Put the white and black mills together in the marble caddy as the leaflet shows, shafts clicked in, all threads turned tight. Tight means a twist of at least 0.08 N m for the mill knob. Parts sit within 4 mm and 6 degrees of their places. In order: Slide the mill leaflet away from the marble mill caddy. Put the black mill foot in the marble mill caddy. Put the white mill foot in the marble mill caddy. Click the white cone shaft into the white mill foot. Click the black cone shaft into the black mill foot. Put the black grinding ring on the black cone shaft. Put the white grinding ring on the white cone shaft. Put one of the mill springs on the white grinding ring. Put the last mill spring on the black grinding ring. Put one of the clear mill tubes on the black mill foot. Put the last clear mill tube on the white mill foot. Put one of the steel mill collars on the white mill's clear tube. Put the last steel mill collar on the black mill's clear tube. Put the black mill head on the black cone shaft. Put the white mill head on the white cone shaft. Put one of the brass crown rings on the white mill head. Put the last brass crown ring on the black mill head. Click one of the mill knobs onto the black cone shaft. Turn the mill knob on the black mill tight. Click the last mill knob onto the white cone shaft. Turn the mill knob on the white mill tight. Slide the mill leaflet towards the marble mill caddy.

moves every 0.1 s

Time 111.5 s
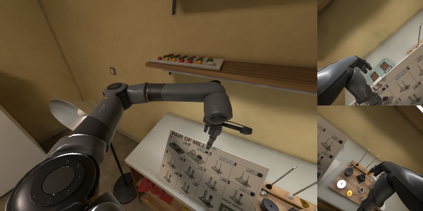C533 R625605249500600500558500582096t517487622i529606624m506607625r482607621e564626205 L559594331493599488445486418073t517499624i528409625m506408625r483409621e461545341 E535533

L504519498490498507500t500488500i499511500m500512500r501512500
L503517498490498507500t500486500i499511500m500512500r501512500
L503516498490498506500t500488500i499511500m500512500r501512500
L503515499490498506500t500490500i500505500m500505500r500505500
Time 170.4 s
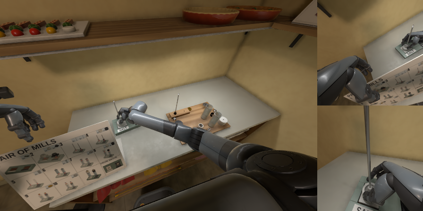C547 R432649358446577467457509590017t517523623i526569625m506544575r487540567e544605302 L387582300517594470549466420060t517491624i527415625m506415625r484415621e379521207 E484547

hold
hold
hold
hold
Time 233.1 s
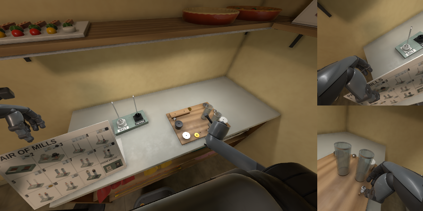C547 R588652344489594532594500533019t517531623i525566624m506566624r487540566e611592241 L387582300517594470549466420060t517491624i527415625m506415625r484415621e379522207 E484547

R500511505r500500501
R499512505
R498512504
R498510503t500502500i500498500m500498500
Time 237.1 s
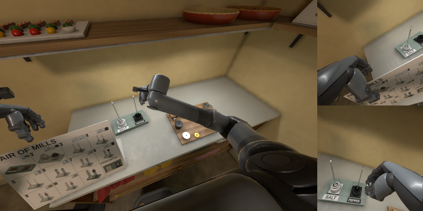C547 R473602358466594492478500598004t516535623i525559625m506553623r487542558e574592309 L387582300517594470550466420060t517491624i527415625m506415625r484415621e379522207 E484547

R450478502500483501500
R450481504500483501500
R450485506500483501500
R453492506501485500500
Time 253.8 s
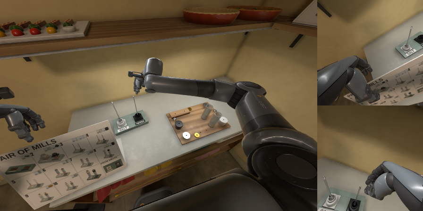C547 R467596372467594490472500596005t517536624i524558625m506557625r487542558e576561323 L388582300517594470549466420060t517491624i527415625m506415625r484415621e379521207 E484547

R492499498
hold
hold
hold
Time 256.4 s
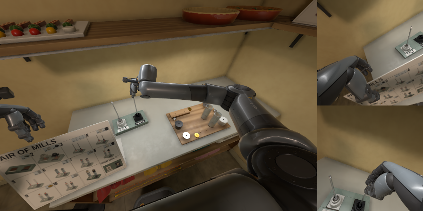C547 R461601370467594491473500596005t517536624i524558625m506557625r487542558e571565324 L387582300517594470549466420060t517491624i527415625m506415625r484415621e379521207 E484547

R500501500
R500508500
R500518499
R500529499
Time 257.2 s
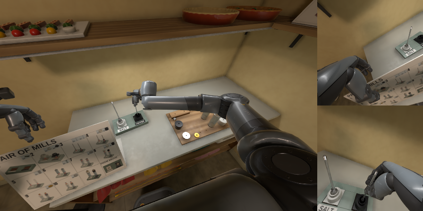C547 R461620370467594490472500596005t517536624i524558625m506557625r487542558e570575321 L387582300517594470550466420060t517491624i527415625m506415625r484415621e379522207 E484547

R500542500501500500500
R500540499
R500536499500500500500e494514495
R500528500
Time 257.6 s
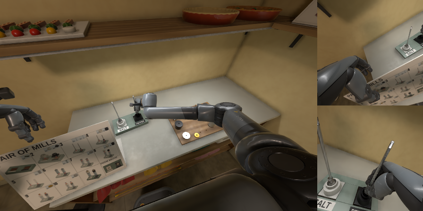C547 R461640370467594491472500596005t517536624i524558625m506557625r487542558e567583318 L387582300517594470549466420060t517491624i527415625m506415625r484415621e379521207 E484547

R500517500t501505498i500496498
R501509500t500502500i500499500m500499500
Rt500499500i500501500m500501500
Ri500502500m500502500
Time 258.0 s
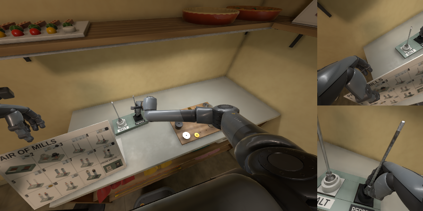C547 R461645370467594491472500596007t517534624i524558625m506557625r487542558e567585317 L387582300517594470549466420060t517491624i527415625m506415625r484415621e379522207 E484547

R500501500t500499500i500502500m500503500
Rt500498500i500503500m500503500
Rt500495500i501506500m500506500r500500501
Rt500494500i501507500m500509500r500499504
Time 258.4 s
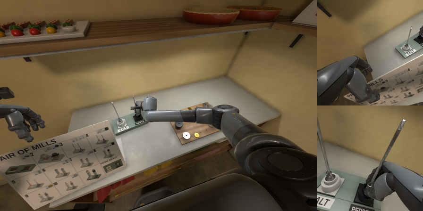C547 R461645370467594491472500596013t517532624i525562625m506561625r487542558e567585317 L387582300517594470549466420060t517491624i527415625m506415625r484415621e379521207 E484547

Ri500505500m500509500r500499505
Ri500502500m500504500r500499505
Rm500499500r500499504
hold
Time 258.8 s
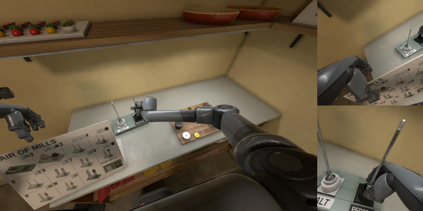C547 R461645370467594491472500596023t517528624i525567625m506568625r487540565e567585317 L387582300517594470549466420060t517491624i527415625m506415625r484415621e379521207 E484547

Rr500500502
hold
hold
R502496500
R505491501
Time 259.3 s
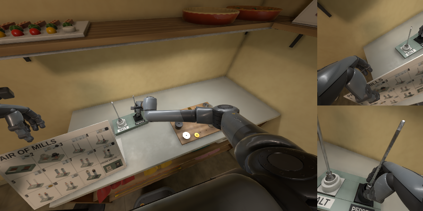C547 R461645370467594491472500596023t517527624i525567625m506566625r487540566e567584317 L387582300517594470549466420060t517491624i527415625m506415625r484415621e379521207 E484547

R510488503
R514487504
R518490504
R520494503
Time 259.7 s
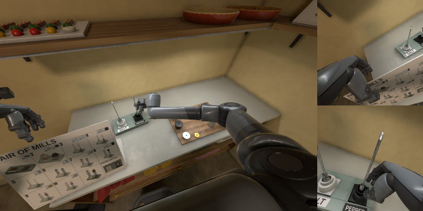C547 R467639372467594491472500596023t517527624i525567625m506566625r487540567e572581317 L387582300517594470549466420060t517491624i527415625m506415625r484415621e379522207 E484547

R517499502
R512502501
R506502500
hold
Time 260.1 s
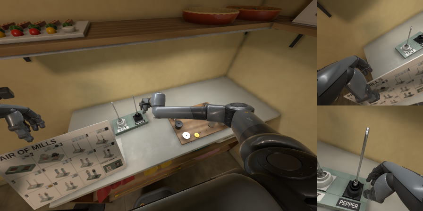C547 R472640372467594491472500596023t517527624i525567625m506566625r487540567e577580316 L387582300517594470549466420060t517491624i527415625m506415625r484415621e379521207 E484547

hold
hold
Rt500499500i500501500m500499500
Rt500491501i501511502m500493496
Rt500477501i503525502m500479477
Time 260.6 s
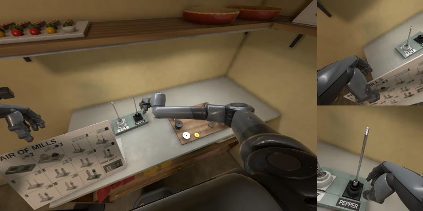C547 R472640372467594491472500596025t517525624i526570626m506564624r487540567e577580316 L387582300517594470549466420060t517491624i527415625m506415625r484415621e379521207 E484547

Rt500466499i503532499m500478460
Rt500469496i502526496m500489464
Rm500499477
Rt500493498m500500489
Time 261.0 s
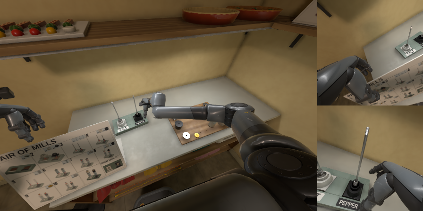C547 R472640372467594491472500596068t517488622i529602625m506544579r487540567e577580316 L387582300517594470549466420060t517491624i527415625m506415625r484415621e379521207 E484547

Rm500500495
Rm500500497
Rm500500499
R503497500t500505501i499496500
R509492500500499500500t500511502i499491500e509490501
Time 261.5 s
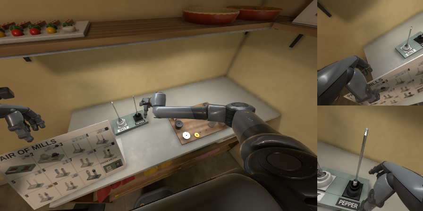C547 R473639372467594491472500596064t517490623i528598626m506544575r487540567e577580316 L388582300517594470549466420060t517491624i527415625m506415625r484415621e379521207 E484547

R520489500499499501500t500510501i499490499e519486497
R532489500498500503500t500512500e529485491
R542491500498501505500t500510500i500498499e536484485
R549493499497502505500t500506500i500496500m500500499r500500499e539482480
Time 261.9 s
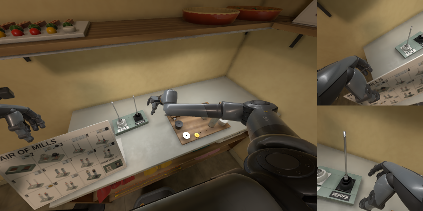C547 R488634372462592489473501596046t517505624i527590625m506544575r487540566e589574312 L388582300517594470549465420060t517491624i527415625m506415625r484415621e379522207 E484547

R552494498497504505500m500500499r500500501e538479477
R552494497497505506500t500503500i500496500r500500501e536477475
R552494496497505506500t500507500i499493500m500500498r500500498e533474474
R552494496497506506500t500501500i500498500m500500501r500500499
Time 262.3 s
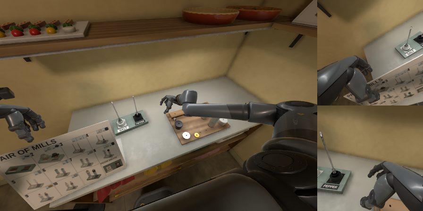C547 R511632371454588488480503598037t517510624i527583625m506544573r487540566e605564301 L387582300517594470549465420060t517491624i527415625m506415625r484415621e379522207 E484547

R552494496497507507500i500501500
R552494495497508507500r500500501
R552495495497508507500r500500501
R552495494497507507500
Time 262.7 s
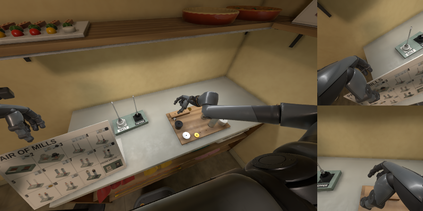C547 R533629369443582490492506599040t517507624i527585625m506544575r487540566e615551289 L387582300517594470549466420060t517491624i527415625m506415625r484415621e379522207 E484547

R551494494498507506500
R551494494498507506500
R551495494498506506500
R552495494499505506500
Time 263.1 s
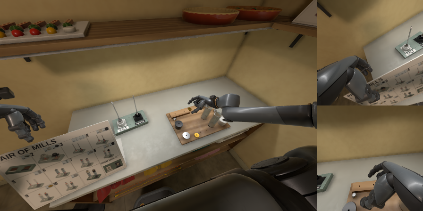C547 R556626366435576494501508600040t517507624i527585625m506544575r487540567e618539279 L387582300517594470549466420060t517491624i527415625m506415625r484415621e379522207 E484547

R552495493499505506500
R551495493499504505500
R550497493499504505500
R551498492499504505500
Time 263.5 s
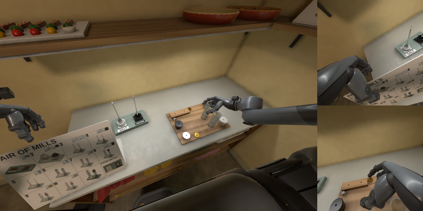C547 R578624363429570498507510599040t517507624i527585625m506544575r487540567e617529276 L388582300517594470549466420060t517491624i527415625m506415625r484415621e379522207 E484547

R551499491499504504500
R550501491499505504500
R547504490499505504500
R541507490500505503500
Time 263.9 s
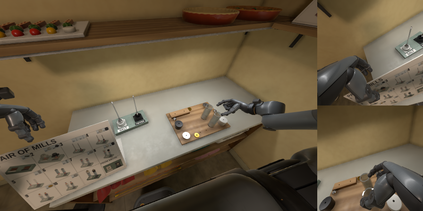C547 R600625360425566503514512598040t517507624i527585625m506544575r487540567e617528275 L387582300517594470549466420060t517491624i527415625m506415625r484415621e379522207 E484547

R529510492500504502500
R513513495500502502500
R503511498500501501500
hold
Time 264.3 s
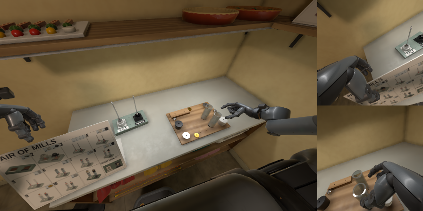C547 R605629358423564505517512598040t517507624i527585625m506544575r487540567e618533275 L387582300517594470550466420060t517491624i527415625m506415625r484415621e379522207 E484547

hold
hold
R494504500i500498500
R489508500t500504500i499494500m500500499r500500499
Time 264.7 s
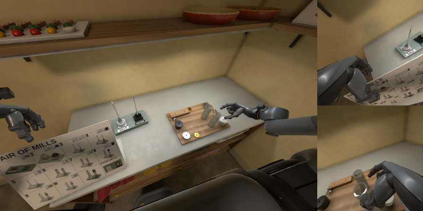C547 R604630358423564505517512598040t517507624i527584625m506544575r487540567e618533275 L387582300517594470550466420060t517491624i527415625m506415625r484415621e379521207 E484547

R486510500t500501500i500497500m500500499r500500501
R486510500t500502500i500498500r500500501
R488509500t500506500i499495500m500500499r500500499
R490507501t500503500i500498500m500500501r500500499
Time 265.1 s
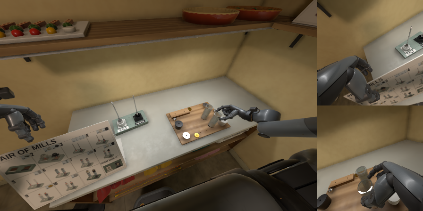C547 R598635358423564505517512598032t517512624i526578625m506544574r487540566e619536275 L387582300517594470549466420060t517491624i527415625m506415625r484415621e379522207 E484547

R494505500t500503500i500495500
Rt500503500i500495500r500500501
R500501500
Rt500504500i500496500
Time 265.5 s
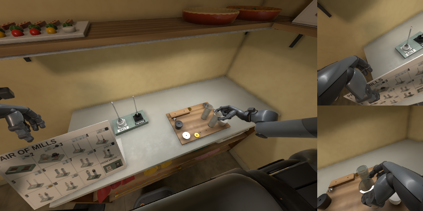C547 R597636358424564505517512598027t517515624i526574625m506544575r487540567e619537275 L387582300517594470549466420060t517491624i527415625m506415625r484415621e379522207 E484547

Rt500501500i500499500
Rt500504499i500496499m500500499r500500499
Rt500508499i499492499m500500497r500500497
Rt500510499i499490498
R500499500m500500497r500500497
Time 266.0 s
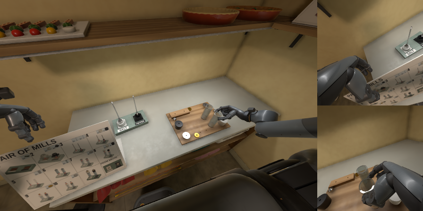C547 R597636358424564505517512598026t516516623i526573625m506544572r487540564e619537275 L387582300517594470549466420060t517491624i527415625m506415625r484415621e379522207 E484547

R499492500t501511499i499489498m500500497r500500497
R495485500m500500497r500500497
R482481501t503511499m500500497r500500497
R469480501500499500500
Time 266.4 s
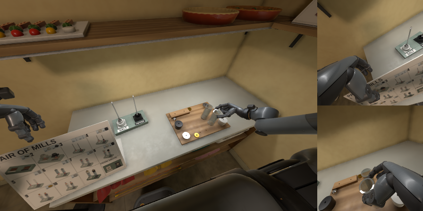C547 R591629358423564505517512598025t516516623i526572625m506544569r487540560e617531275 L387582300517594470550466420060t517491624i527415625m506415625r484415621e379522207 E484547

R458479503500497500500m500500497r500501497
R452480505500496500500
R450481506500496500500m500500497r500501498
R450482507500496500500
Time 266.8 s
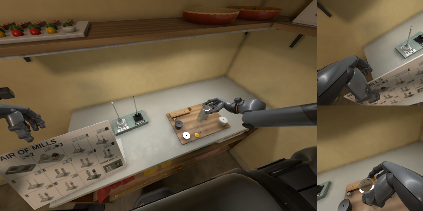C547 R571621360424564501511512599025t516516624i526572625m506544565r487542558e615524275 L388582300517594470549466420060t517491624i527415625m506415625r484415621e379522207 E484547

R450482509500496500500m500501498r500501499
R450482510500496501500
R450481511500496501500
R451481511500496500500
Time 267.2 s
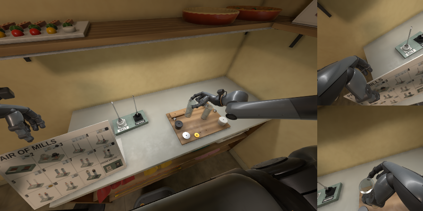C547 R548613364423564496505512599026t516516624i526572625m506545564r486542557e616527277 L388582300517594470549466420060t517491624i527415625m506415625r484415621e379522207 E484547

R455482510500496500500
R460483508500497501500e506528504
R461482508500498501500e506536505
R459480508500498500500e503541509
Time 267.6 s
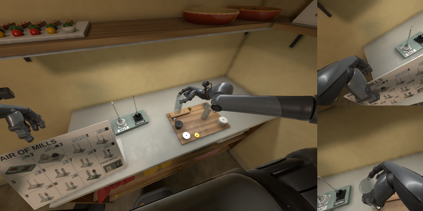C547 R530606368423564492500513599026t516516624i526572625m506545564r486542557e618539279 L387582300517594470550466420060t517491624i527415625m506415625r484415621e379521207 E484547

R453474509501497500500
R451475507500497500500
R451475506500497500500
R452474504500497500500
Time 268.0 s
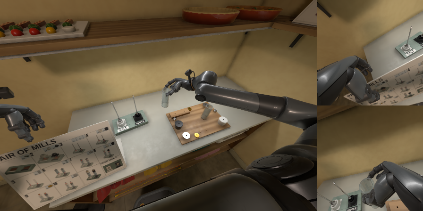C547 R511596370424564489496512599026t516516624i526572625m506545564r486542557e614556289 L387582300517594470550466420060t517491624i527415625m506415625r484415621e379521207 E484547

R453473502500497500500
R453473501500497500500
R453473500500497500500
R452473499500497500500e469507532
